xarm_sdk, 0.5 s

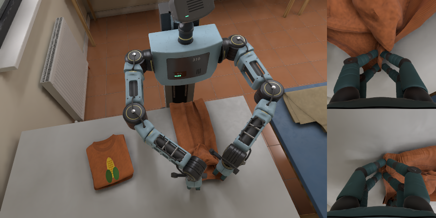R 582 -65 825, 1 3 -100, -99 17 0, 0, tips 19 2 130, 19 17 130, -19 10 132, -19 -6 132. L 559 80 824, 0 0 -100, -61 79 0, 0, tips 18 3 129, 19 -14 129, -19 -9 132, -19 7 132. Base. Camera 760 -166 1753, -53 2 -84, 14 99 -6
right.set_servo_cartesian([582.3, -64.9, 825.1, -180.0, 1.9, -99.9])
right.set_gripper_position(0)
right.move_thumb(18.5, 1.7, 129.5)
right.move_index(18.6, 17.1, 129.7)
right.move_middle(-18.6, 9.7, 132.1)
right.move_ring(-18.6, -6.3, 132.4)
left.set_servo_cartesian([558.6, 79.8, 823.7, -179.9, -0.1, -142.4])
left.set_gripper_position(0)
left.move_thumb(18.2, 2.6, 129.3)
left.move_index(18.6, -13.6, 129.4)
left.move_middle(-18.6, -9.0, 132.1)
left.move_ring(-18.6, 7.3, 131.5)
base.move(0.0, 0.0, 0.0)

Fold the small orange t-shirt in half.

right.set_servo_cartesian([582.5, -65.8, 824.9, -180.0, 1.8, -100.0])
right.move_thumb(18.5, 24.6, 112.5)
right.move_index(18.6, -20.1, 107.1)
right.move_middle(-18.6, -32.6, 99.2)
right.move_ring(-18.6, 33.8, 98.5)
left.set_servo_cartesian([556.5, 80.0, 821.7, -180.1, -0.1, -142.3])
left.set_gripper_position(139)
left.move_thumb(18.8, 18.1, 131.2)
left.move_index(18.6, -17.6, 131.4)
left.move_middle(-18.6, -18.9, 131.0)
left.move_ring(-18.6, 18.3, 130.9)
base.move(-0.1, 0.0, 0.0)
